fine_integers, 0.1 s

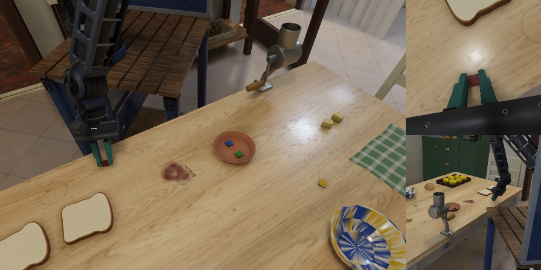R 584 145 17, 43 19 -89, 40 -92 0, 19. Camera 939 499 604, -65 -13 -75, -21 98 2
58364,14470,1675,-28969,-6064,-7145,1868

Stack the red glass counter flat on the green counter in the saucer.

58201,15042,2954,-28924,-6186,-7133,1081
